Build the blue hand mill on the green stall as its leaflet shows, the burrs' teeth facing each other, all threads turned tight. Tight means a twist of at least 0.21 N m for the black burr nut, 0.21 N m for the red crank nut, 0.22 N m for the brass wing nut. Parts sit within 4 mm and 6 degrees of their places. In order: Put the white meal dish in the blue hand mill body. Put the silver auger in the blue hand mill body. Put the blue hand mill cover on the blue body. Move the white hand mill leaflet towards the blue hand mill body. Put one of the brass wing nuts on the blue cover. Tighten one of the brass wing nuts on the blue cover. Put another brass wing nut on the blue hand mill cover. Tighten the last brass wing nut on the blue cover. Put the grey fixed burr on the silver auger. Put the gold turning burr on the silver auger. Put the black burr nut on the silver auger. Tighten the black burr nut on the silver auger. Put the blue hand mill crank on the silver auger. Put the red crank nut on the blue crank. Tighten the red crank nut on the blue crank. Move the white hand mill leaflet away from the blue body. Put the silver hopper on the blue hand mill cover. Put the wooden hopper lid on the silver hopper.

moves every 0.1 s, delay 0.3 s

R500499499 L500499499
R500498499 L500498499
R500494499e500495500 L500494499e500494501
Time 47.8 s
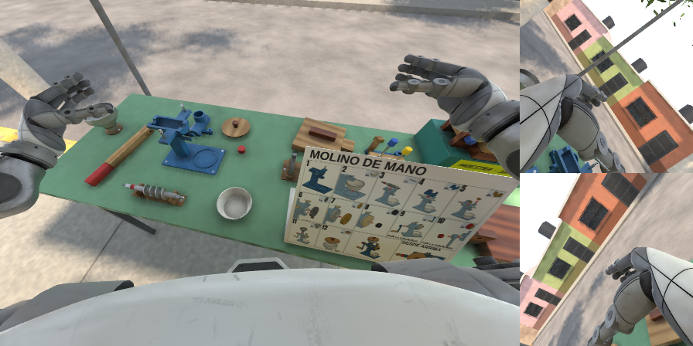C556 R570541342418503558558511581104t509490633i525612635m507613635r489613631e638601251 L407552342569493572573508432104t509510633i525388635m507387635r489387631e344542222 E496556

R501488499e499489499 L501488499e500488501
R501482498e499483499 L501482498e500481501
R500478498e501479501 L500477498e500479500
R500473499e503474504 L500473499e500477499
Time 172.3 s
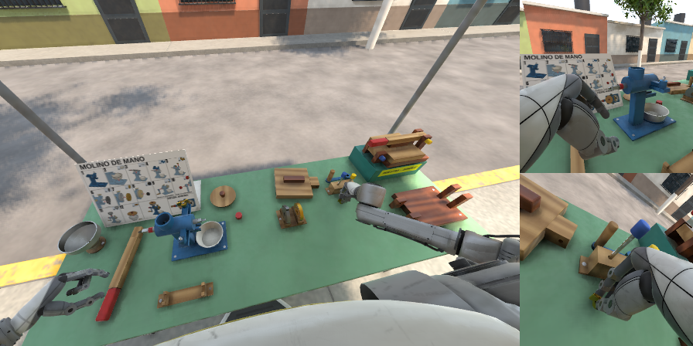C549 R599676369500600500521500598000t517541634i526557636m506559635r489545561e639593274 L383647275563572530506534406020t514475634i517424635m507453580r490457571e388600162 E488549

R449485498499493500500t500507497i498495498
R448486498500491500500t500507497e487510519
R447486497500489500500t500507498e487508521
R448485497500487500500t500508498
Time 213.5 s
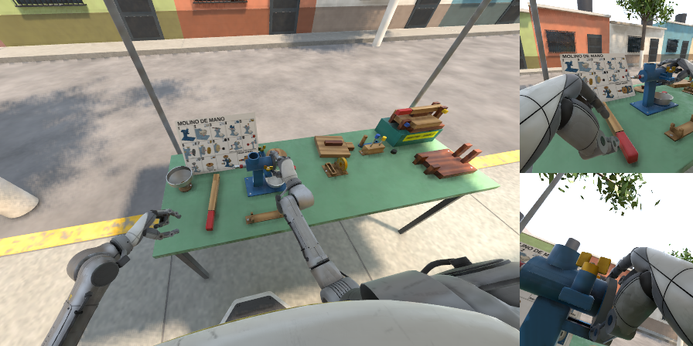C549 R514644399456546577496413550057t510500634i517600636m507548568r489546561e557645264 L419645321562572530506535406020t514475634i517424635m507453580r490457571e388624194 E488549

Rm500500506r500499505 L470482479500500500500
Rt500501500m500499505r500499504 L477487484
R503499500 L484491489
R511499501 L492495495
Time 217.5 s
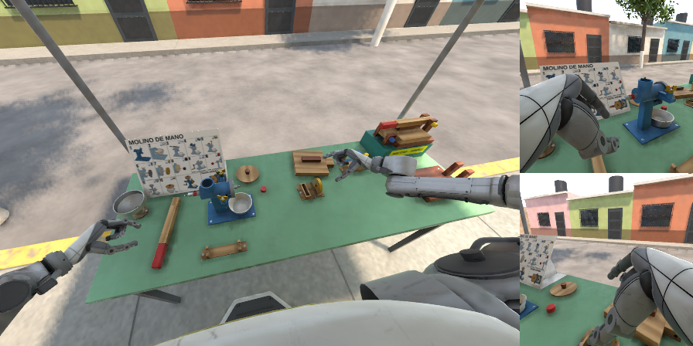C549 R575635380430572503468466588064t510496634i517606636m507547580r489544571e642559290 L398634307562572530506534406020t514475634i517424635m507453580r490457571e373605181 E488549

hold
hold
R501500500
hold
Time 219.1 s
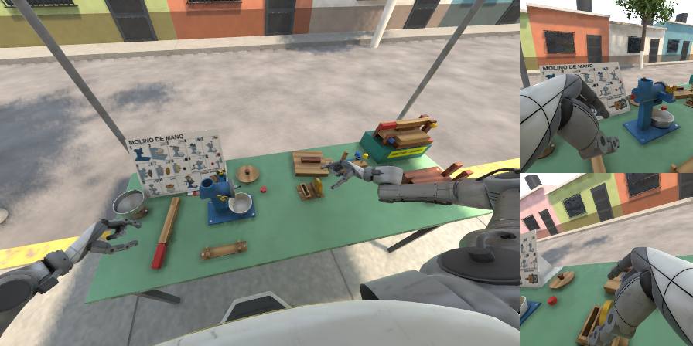C549 R580661386417553485481499598064t510496634i517606636m507547580r489544571e632575304 L399635308562572530506534406020t514475634i517424635m507453580r490457571e374605182 E488549

R500502500499501500500
hold
hold
R493502502
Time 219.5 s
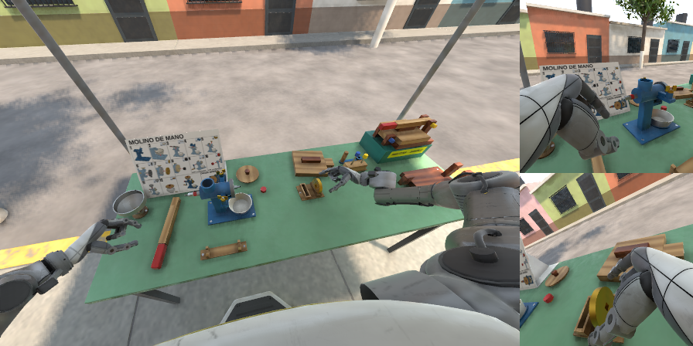C549 R580665386415550483483505598064t510496634i517606636m507547580r489544571e628581308 L399635308562572530506534406020t514475634i517424635m507453580r490457571e374605182 E488549

R486505504
R485509504
R488512502
R492513500500501500500
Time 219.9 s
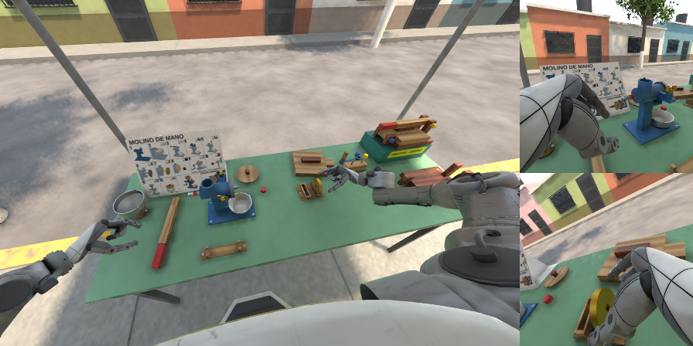C549 R577666388415550484484504599064t510496634i517606636m507547580r489544571e627582309 L399635308562572530506534406020t514475634i517424635m507453580r490457571e374605182 E488549

R496513499
R498512498
R498511498
R498507499
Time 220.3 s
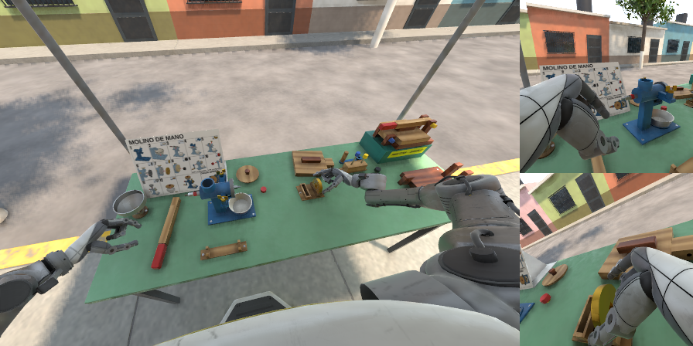C549 R574671388415550484484504599064t510496634i517606636m507547580r489544571e624587310 L399635308562572530506534406020t514475634i517424635m507453580r490457571e374605182 E488549

hold
hold
hold
Rt501504500i500497500
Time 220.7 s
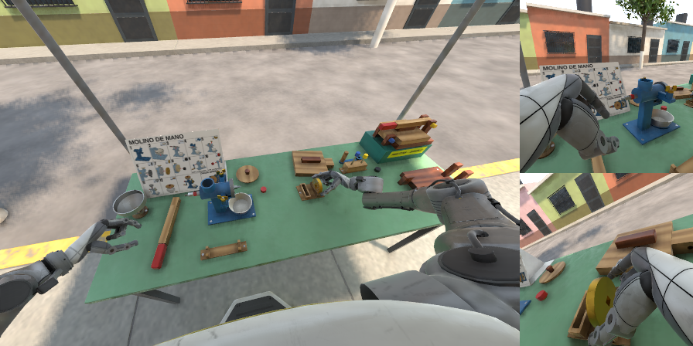C549 R573675388415550484484504599064t510496634i517606636m507547580r489544571e622590310 L399635308562572530506534406020t514475634i517424635m507453580r490457571e374605182 E488549

Rt501507500i499493500
Rt502509500i500491500
Rt502510500i500490500
Rt502510500i500490500
Rt500509501i500494501m500500499r500500499
Rt501522500i501481500m500500497r500500497
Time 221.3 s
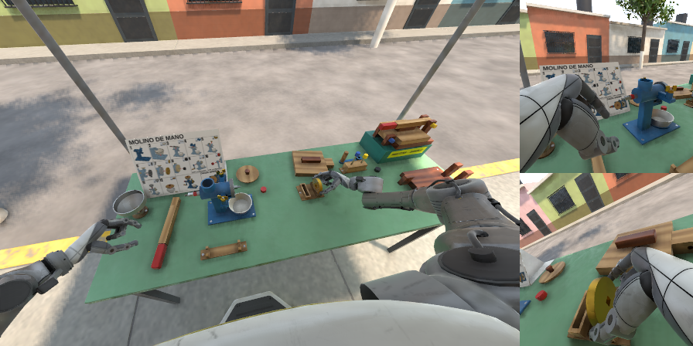C549 R573675388415550484484504599051t511504634i516596636m507547580r489544571e622590310 L399635308562572530506534406020t514475634i517424635m507453580r490457571e374605182 E488549

Rt502535496i503467496m500500496
Rt502536495i503466496r500500497
Rt502536494i502466495m500500497r500500497
R500493499t502536494i502466495m500500497r500500497
R500483499t502536495m500500497r500500497
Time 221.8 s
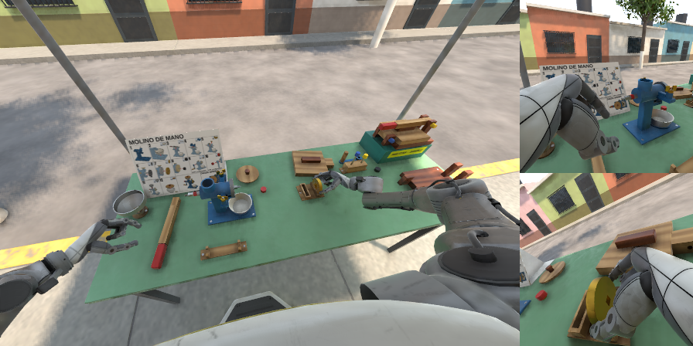C549 R573675388415550484484505599048t511507634i517595636m507547576r489544568e622590310 L399635308562572530506534406020t514475634i517424635m507453580r490457571e374605182 E488549

R497473499t502536495m500500497r500501497
R493466497t502536495m500500497r500501497
R480469493t502536495m500500497r500501497
R464477489t502536495m500500497
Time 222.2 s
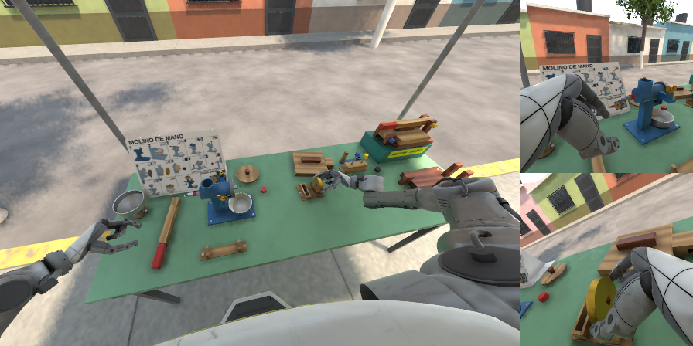C549 R573670388415550484485505599048t511507634i516595636m507547573r489544564e625585308 L399635308562572530506534406020t514475634i517424635m507453580r490457571e374605182 E488549

R452484487t502536495m500501497r500501498
R449486486499499500500t502536495
R449485486t502536495m500501499r500501499
R449485485t502536495
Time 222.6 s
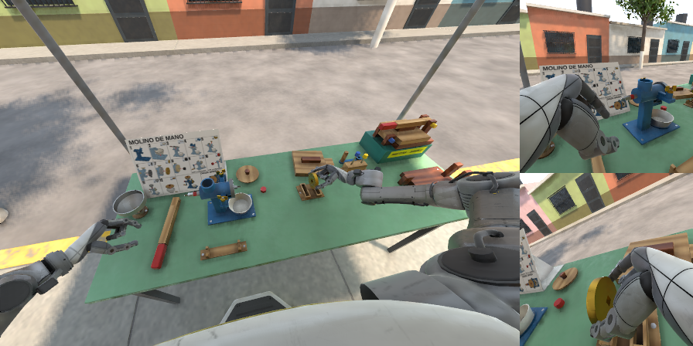C549 R559660384415550484485505599048t511507634i516595636m507547569r489545561e630579306 L399635308562572530506534406020t514475634i517424635m507453580r490457571e374605182 E488549

R450485485499500500500t502536495
R450486485t502536495
R449486486499499500500t501536495
R449486485499499500500t501536495
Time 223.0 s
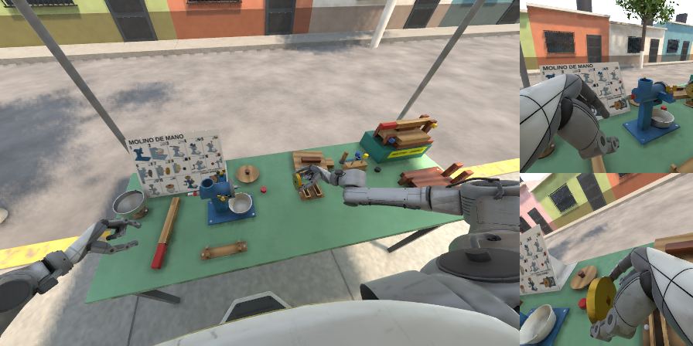C549 R535654378415550483484507598049t511507634i516595636m507548568r489546560e630584303 L399635308562572530506534406020t514475634i517424635m507453580r490457571e374605182 E488549

R449486486498500500500t501536495
R450486486t501536495
R450485485499499501500t501536495
R450485485498499500500t501536495
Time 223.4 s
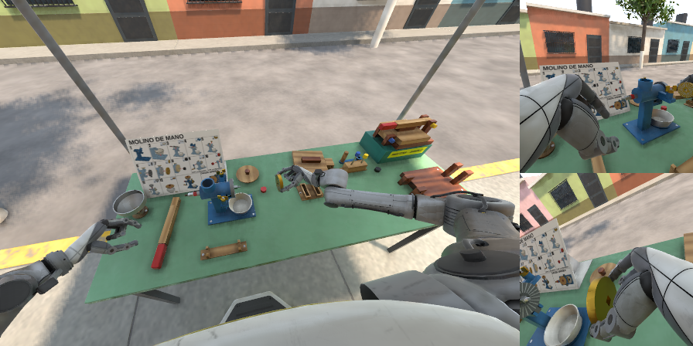C549 R516650373416551481483509598049t511507634i516595636m507548568r489546560e625596300 L399635308562572530506534406020t514475634i517424635m507453580r490457571e374605182 E488549

R453487487t501536495
R458490489499500500500t501536495
R466493490t501536495
R475496493t501536495
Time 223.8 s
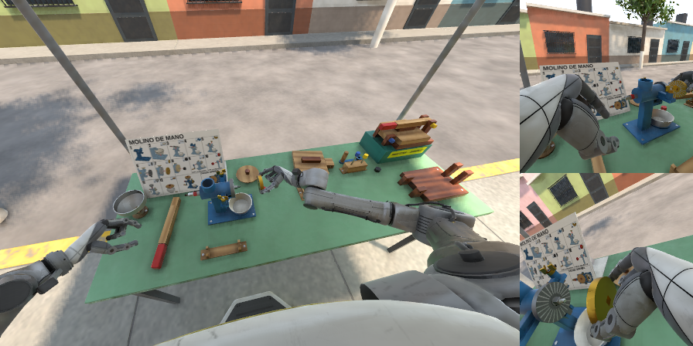C549 R493645367416550479483512598049t511507634i516595636m507548568r489546560e614609301 L399635308562572530506534406020t514475634i517424635m507453580r490457571e375605182 E488549

R485498496t501536495
R494498498t501536495
Rt501536495
Rt501536495
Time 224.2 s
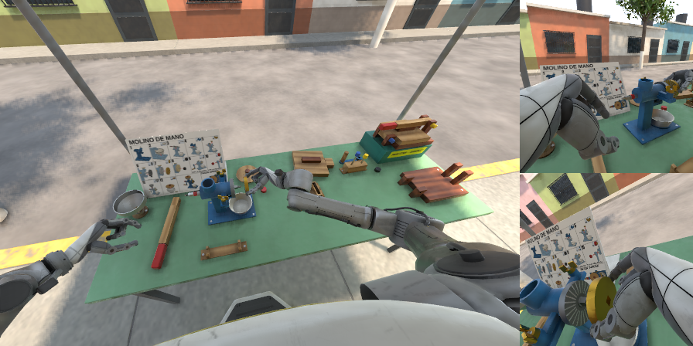C549 R483644365416550479483512598049t511507634i516595636m507548568r489546560e605616302 L399635308563572530506534406020t514475634i517424635m507453580r490457571e375605182 E488549

Rt501536495
Rt501536495
Rt500536495
R502499499t500536495
Rt500536495
Rt500536494
Rt500536494
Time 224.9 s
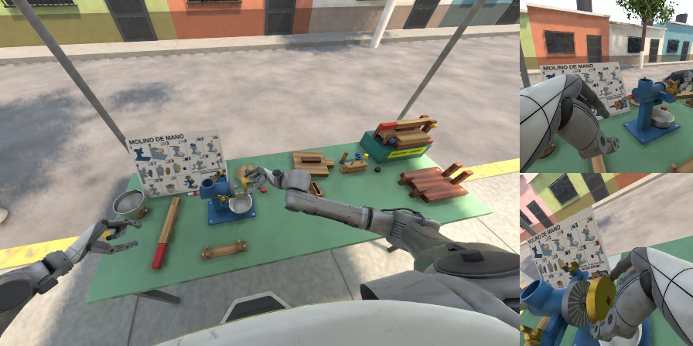C549 R483644365416550479483512598049t511507634i516595636m507548568r489546560e605616302 L399635308563572530506534406020t514475634i517424635m507453580r490457571e375605182 E488549

Rt500536495
R500498499t500536495
R495497497t500536495
R489497496501501501500t500536495
R487497496502501501500t500536495
R489498496t500536495
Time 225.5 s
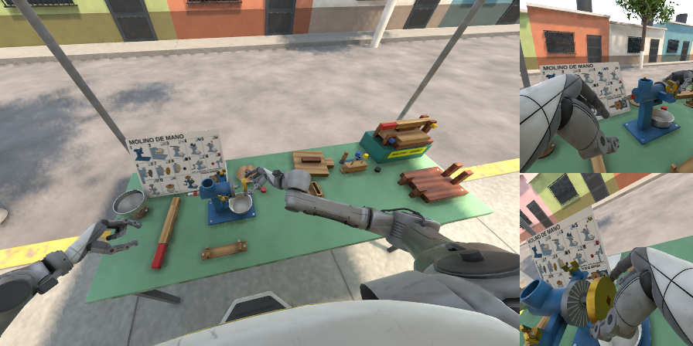C549 R482644364416550479483512598048t511507634i516595636m507548568r489546560e604616302 L399635308563572530506534406020t514475634i517424635m507453580r490457571e375605182 E488549

R491499496t500536495
R494499497t500536494
R497498498t500536494
Rt500536495
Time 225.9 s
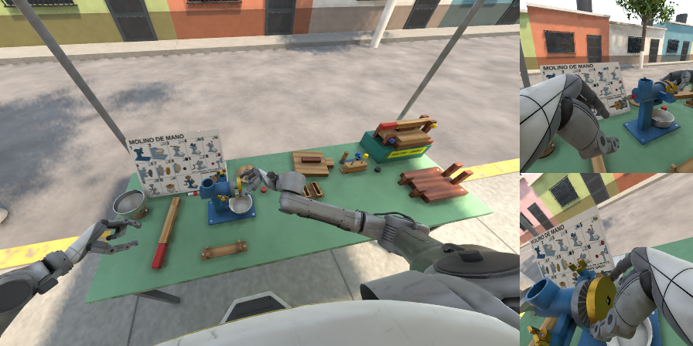C549 R477644363416550480483510598048t511507634i516595636m507548568r489546560e599621301 L399635308563572530506534406020t514475634i517424635m507453580r490457571e375605182 E488549

Rt500536495
Rt500536495
R501498499t499536495
R497498498t499536495
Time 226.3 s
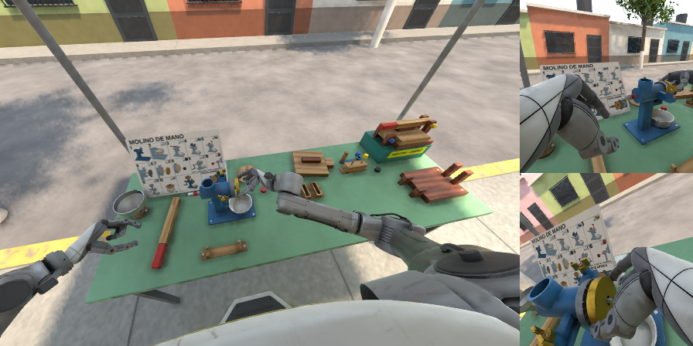C549 R476644363416550480483510598048t511507634i516595636m507548568r489546560e598621301 L399635308563572530506534406020t514475634i517424635m507453580r490457571e375605182 E488549

R493498497t499536494
Rt499536494
R499498499t499536494
Rt499536495
Rt499536495
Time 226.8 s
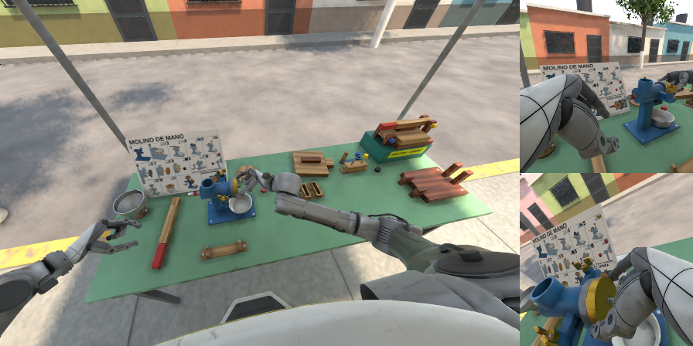C549 R474644362416550481483510598049t511507634i516595636m507548568r489546560e597622301 L399635308563572530506534406020t514475634i517424635m507453580r490457571e375605182 E488549

R499500499t499527497i503474498
Rt500509500i501491500
Rt500499500i500501500
hold
Ri500501500
Rt500501500
Rt500498500i500503500
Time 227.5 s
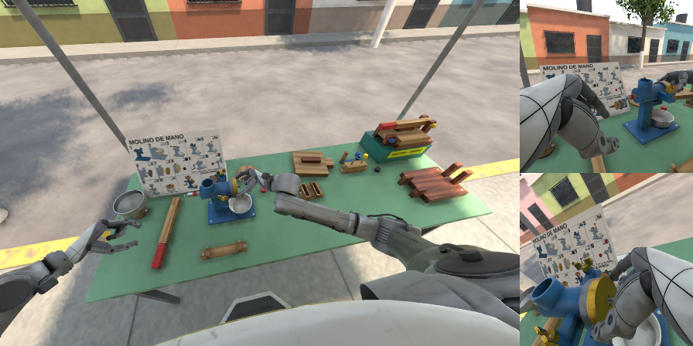C549 R474644363415550481483510598052t511504634i516596636m507548568r489546560e596622301 L399635308563572530506534406020t514475634i517424635m507453580r490457571e375605182 E488549

Rt499493500i500507500m500499504r500499503
Rt498490500i500510500m500499506r500498506
R501499499t499494500i500506500m500500506r500498508
R503499499t500499500m500500507r500498507
R512497501i500498500m500500506r500499505
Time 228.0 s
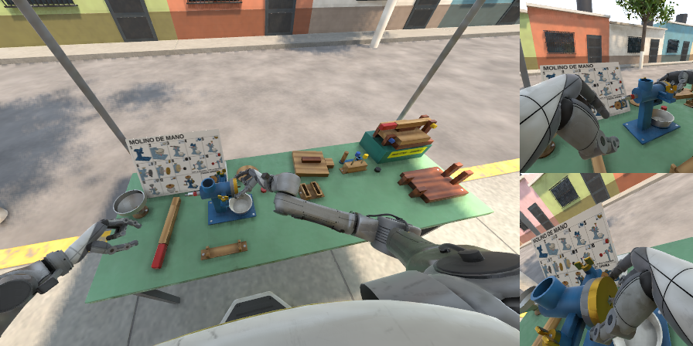C549 R474644363415550481483510598062t510497634i516605636m507547572r489545563e596622301 L399635308563572530506534406020t514475634i517424635m507453580r490457571e375605182 E488549

R522496503
R533494502e529482498
R541492500i500501500m500500501e536477496
R549491500e542472494
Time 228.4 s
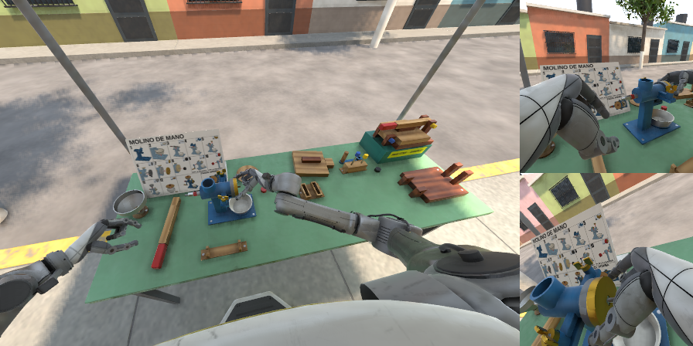C549 R478643363416550481483510598063t510496634i516605636m507547579r489543571e600620301 L399635308563572530506534406020t514475634i517424635m507453580r490457571e375605182 E488549

R552491502501500500500e543467493
R554494505e541462494
R554496508501500499500e537459495
R553497510502500498500e533459496
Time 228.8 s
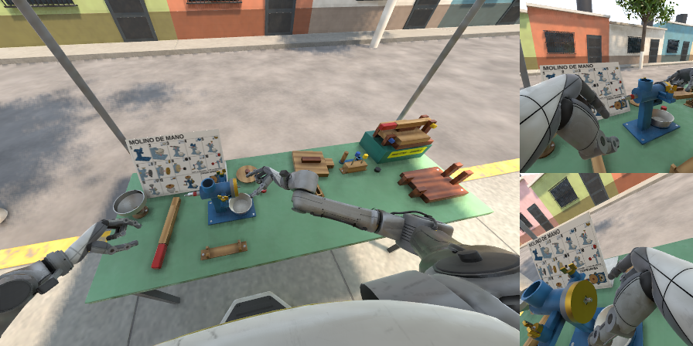C549 R495640364415550481484510598064t510497634i516606636m507547580r489543571e617609298 L399635308563572530506535406020t514475634i517424635m507453580r490457571e375605182 E488549

R553497510503501497500e529459496
R553497510503501497500e526459495
R553496510504501497500
R553496510505501496500
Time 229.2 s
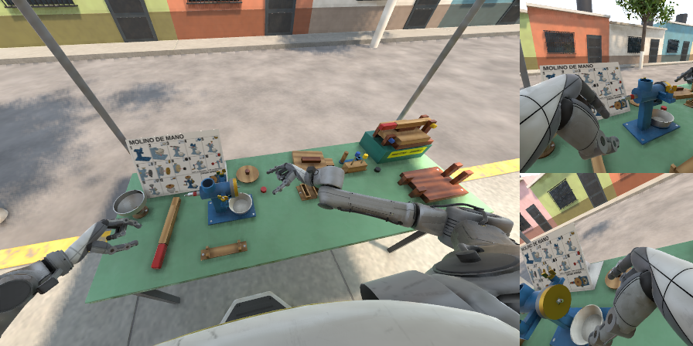C549 R520639368417553484485507599064t510497634i516606636m507547580r489543571e631592295 L399635308563572530506534406020t514475634i517424635m507453580r490457571e375605182 E488549

R553496509505501495500
R552496509505501495500
R552496509506501495500
R552496510506501494500
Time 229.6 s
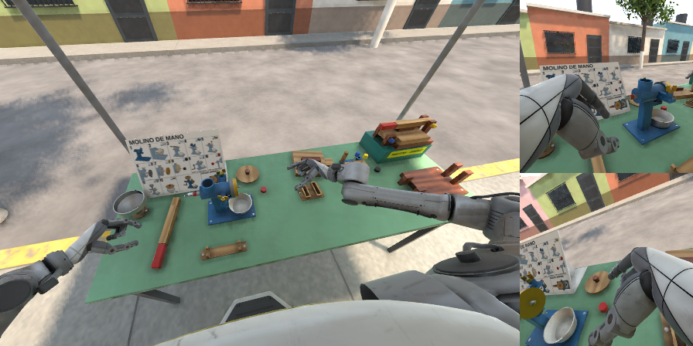C549 R542638373420559489487501599064t510497634i516606636m507547580r489543571e639577292 L399635308563572530506534406020t514475634i517424635m507453580r490457571e374605182 E488549

R552496509506501493500
R552496509507501493500
R552497509508502493500
R552496509509502493500
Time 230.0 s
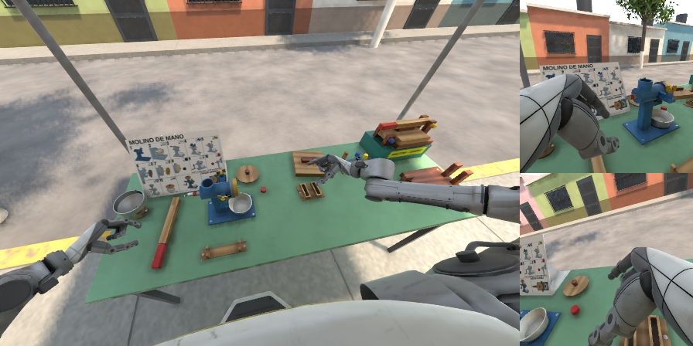C549 R562637377424565494488495599064t510497634i516606636m507547580r489543571e644563289 L399635308563572530506534406020t514475634i517424635m507453580r490457571e374605182 E488549

R552496508509502492500
R551496508509502491500
R550496509510502491500
R549497508510503491500
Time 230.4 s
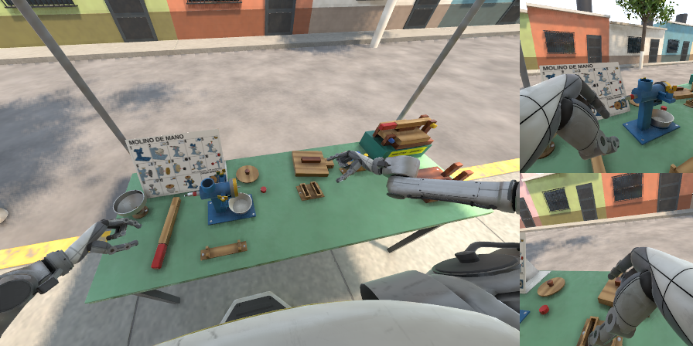C549 R585636382431573504489484598064t510497634i516606636m507547580r489543571e646558285 L399635308563572530506534406020t514475634i517424635m507453580r490457571e374605182 E488549

R546497507509503492500
R535497506507502493500
R524498504506501495500
R512499502
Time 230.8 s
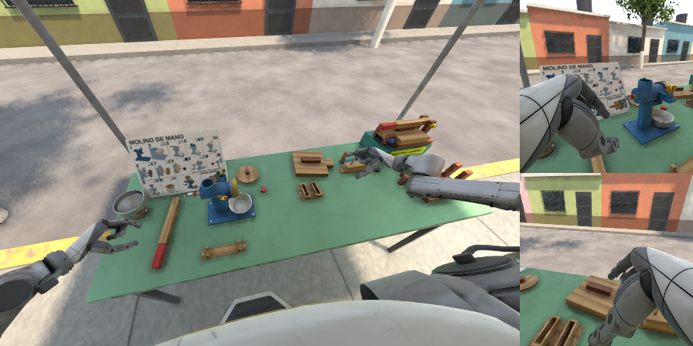C549 R606635386442579517490472595064t510497634i516606636m507547580r489543571e647556281 L399635308562572530506534406020t514475634i517424635m507453580r490457571e374605182 E488549

hold
R499498499
hold
hold
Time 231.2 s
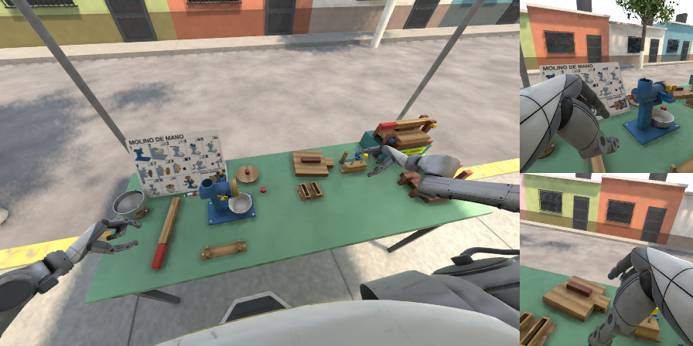C549 R616635388446581523489466593064t510497634i516606636m507547580r489543571e647557281 L399635308562572530506534406020t514475634i517424635m507453580r490457571e374605182 E488549

hold
R498499499
hold
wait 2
B503497500
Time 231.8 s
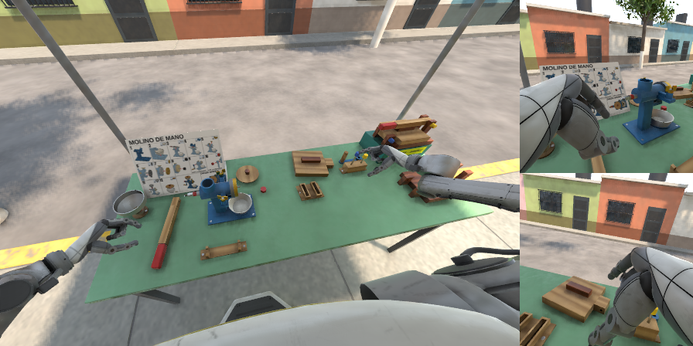C549 R615635388446581523489466593064t510497634i516606636m507547580r489543571e647557280 L399635308562572530506534406020t514475634i517424635m507453580r490457571e374605182 E488549

B511487500
B521475499
B529467499
R504505504 B532464499
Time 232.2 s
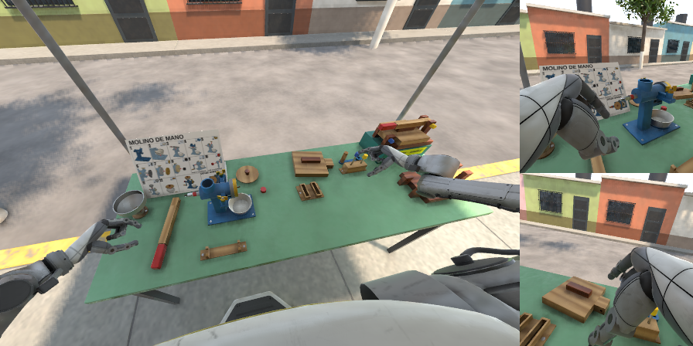C548 R616633389447581524489466593064t510497634i516606636m507547580r489543571e648558281 L399635309563572531506535406020t514475634i517424635m507453580r490457571e375606183 E488549

B529468499
B520478499
B508490499
R495492492
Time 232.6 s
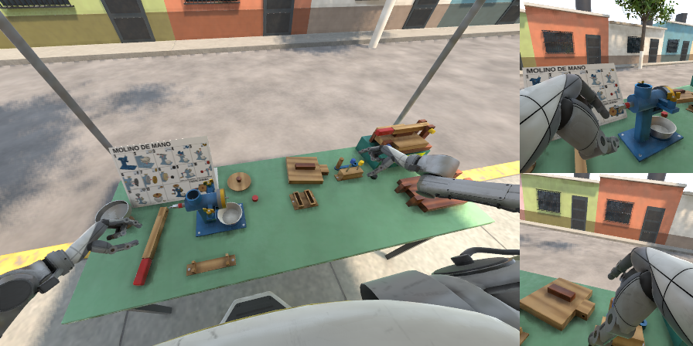C549 R615636388446581523489467594064t510497634i516606636m507547580r489543571e646557279 L398635308562572530506534406020t514475634i517424635m507453580r490457571e373605181 E488549

hold
hold
hold
hold
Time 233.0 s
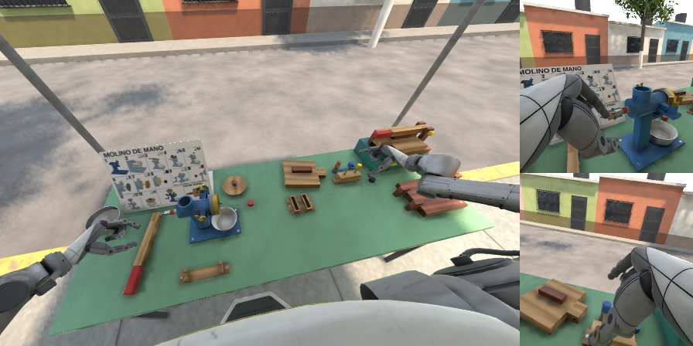C548 R615634388447581523489466593064t510497634i516606636m507547580r489543571e648557281 L399635308563572531506535406020t514475634i517424635m507453580r490457571e375605183 E488549

hold
hold
hold
hold
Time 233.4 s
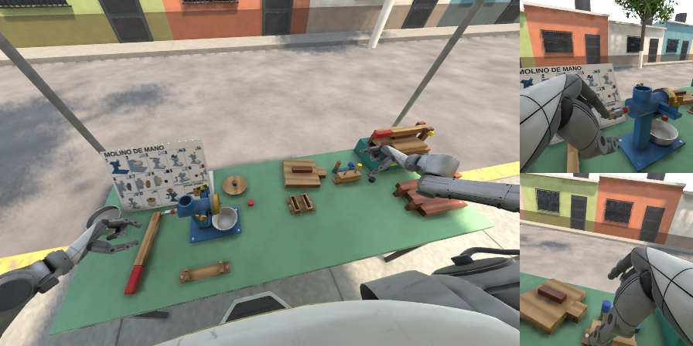C549 R615635388446581523489466594064t510497634i516606636m507547580r489543571e647557280 L398635308562572530506534406020t514475634i517424635m507453580r490457571e374605182 E488549

hold
Ri501500500m500500502
Rt500498500i503502500m499501515
Rt499496500i506505500m498514537
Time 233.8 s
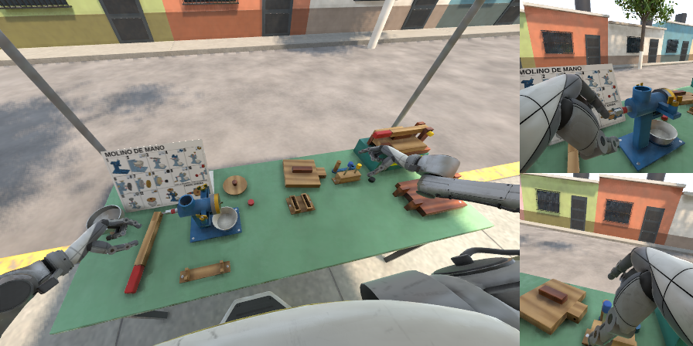C549 R615635388446581523489466593064t510497634i516606636m507547580r489543571e647557281 L399635308562572530506534406020t514475634i517424635m507453580r490457571e374605182 E488549

Rt499494499i507506499m499547549
Ri507504499m501561538
Rm502549516
Rm501525502
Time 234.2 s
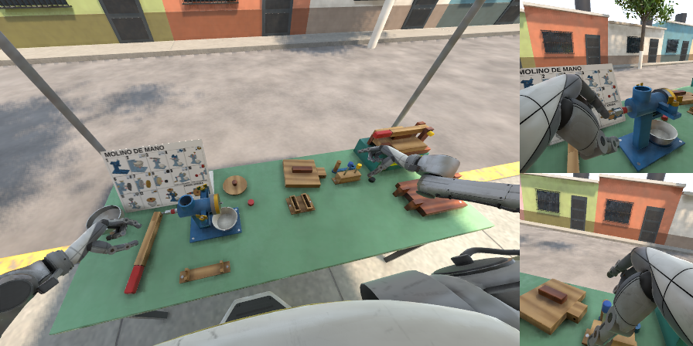C549 R615635388446581523489466593085t509492633i523611635m505575628r489543571e647557280 L399635308562572530506534406020t514475634i517424635m507453580r490457571e374605182 E488549

hold
Rt500501501m500500499
R505503500498503498500t501506501i500499500m500494500
R513510502495508495500t502510501i500495500m500491500
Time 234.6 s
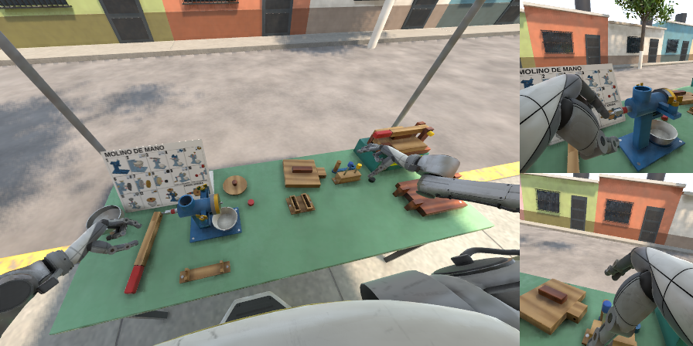C549 R615635388446581523489466593104t509490633i526610636m507612635r489543571e647557280 L399635308562572530506534406020t514475634i517424635m507453580r490457571e374605182 E488549

R523518503492514492500t502510500i500493499m500490500
R533525501489519489500t501506499i500496498m500490500
R540529499487522487500t501504499m500489500
R543531499486524485500t501506500i500496499m500489500
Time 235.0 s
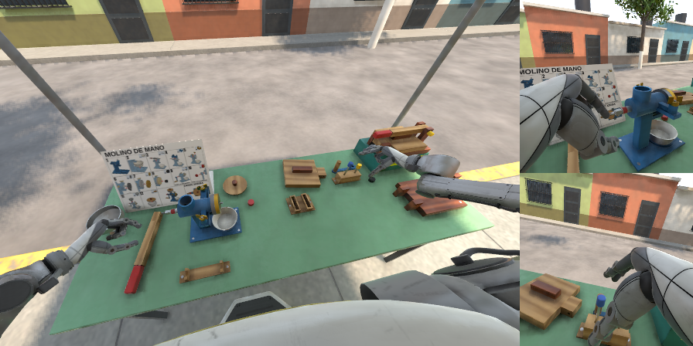C549 R623641390456587523500475597084t510501634i525601637m507602635r489543571e648558280 L399635308562572530506534406020t514475634i517424635m507453580r490457571e374605182 E488549

R542533505486524485500t501509500i500493500m500489500
R539534513486524485500t502511500i500490500m500489500
R533533523487522486500t502511500i500490500m500495500
R527532530489519487500t502510500i500489500m500496500
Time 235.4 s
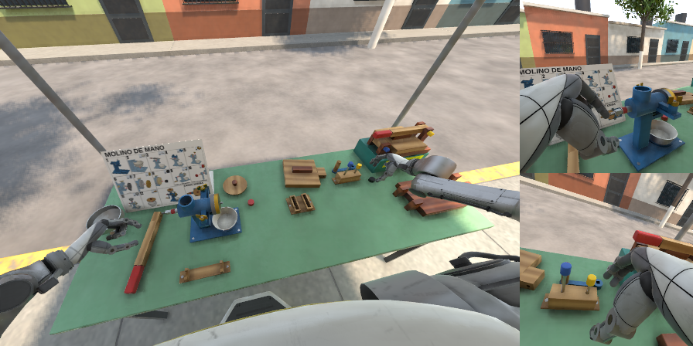C549 R641655391480597514530492595067t512508634i525595635m507588635r489543571e646568280 L399635308562572530506534406020t514475634i517424635m507453580r490457571e374605183 E488549

R518526530491515490500t500503500i500495500
R511518524494510493500t500503500i500495500
R505508515497506495500t500502500i500499500m500498500
Rt500510499i500495500m500495499r500501498
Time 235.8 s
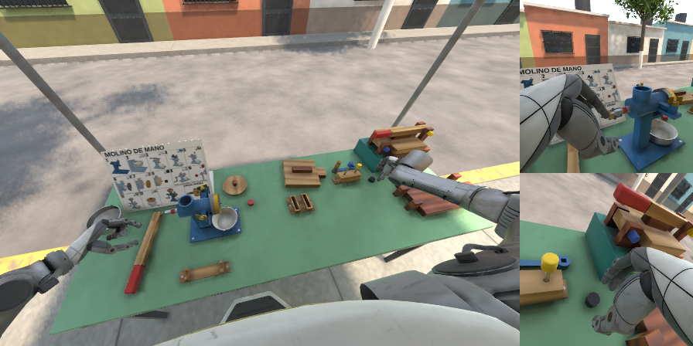C549 R652668401496600501552501586049t513518634i525584635m507582635r489543571e636582295 L399635308562572530506534406020t514475634i517424635m507453580r490457571e374605182 E488549

R500499500t500501500i500499500m501500500r500500501
Ri500499500m500501500r500500501
hold
hold
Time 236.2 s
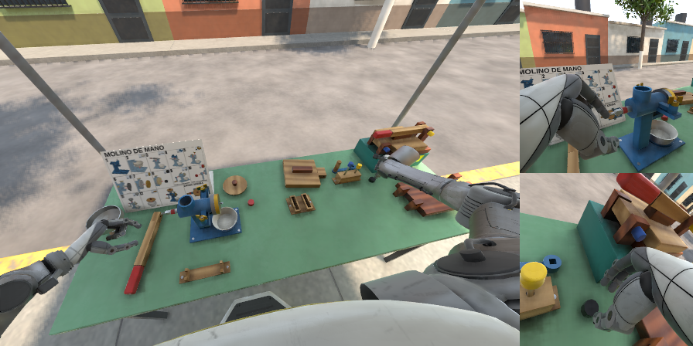C549 R653670404499600500555500584041t514523634i525581635m507580635r489544571e631586301 L399635308562572530506535406020t514475634i517424635m507453580r490457571e374605182 E488549

hold
R500498500
hold
R500499499
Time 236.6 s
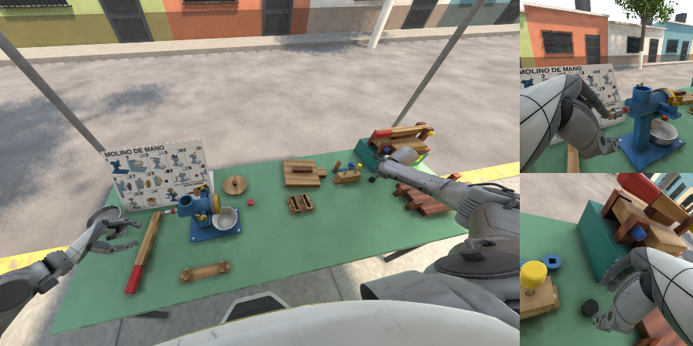C549 R653670405500600500555500584045t514520634i525581635m507581635r489543571e631586301 L399635308562572530506534406020t514475634i517424635m507453580r490457571e374605182 E488549

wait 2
R499508498
R499518498
R499522498
R499521499
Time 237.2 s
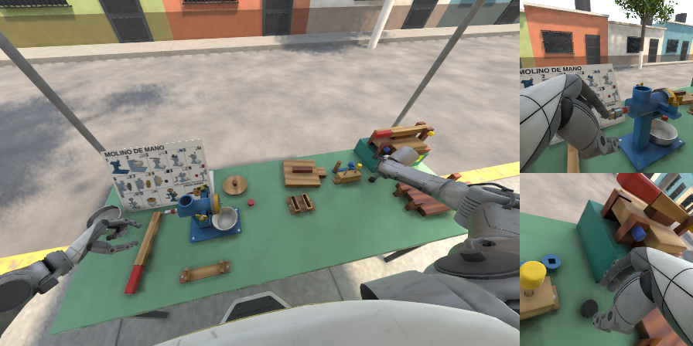C549 R653671404500600500555500584045t514520634i525581635m507581635r489543571e630587301 L399635308562572530506534406020t514475634i517424635m507453580r490457571e374605182 E488549

R499518499
R499514499
R499507499
hold
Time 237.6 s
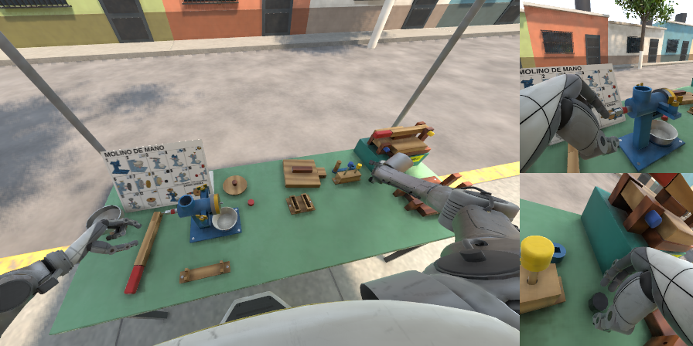C549 R653681404499600500555501584045t514520634i525581635m507581635r489543571e625593303 L399635308562572530506534406020t514475634i517424635m507453580r490457571e374605182 E488549

hold
Rt500501500i500499500m500499500
Rt501505500i500495500m500495500
Rt501508500i500492500m500492500
Rt502510500i500490500m500490500
Rt500502500i500499500m500499500
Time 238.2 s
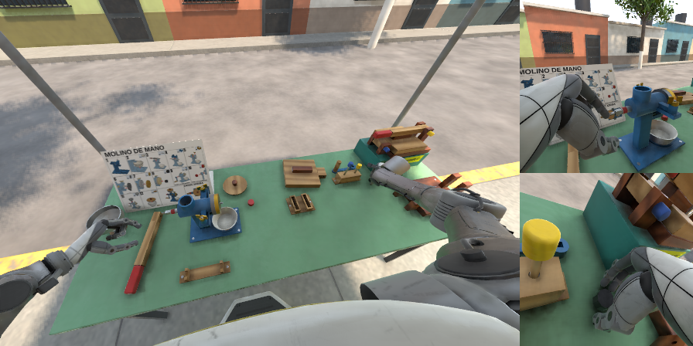C549 R653683404500600500555500584044t514521634i525581635m507581635r489543571e623595304 L399635308562572530506534406020t514475634i517424635m507453580r490457571e374605182 E488549

Rt501512497i499494498m500495498r500500498
Rt500498500i500497500m501500500r500499500
Ri500499501m500501501r500500501
Rt500509498i500496499m500496499r500500499
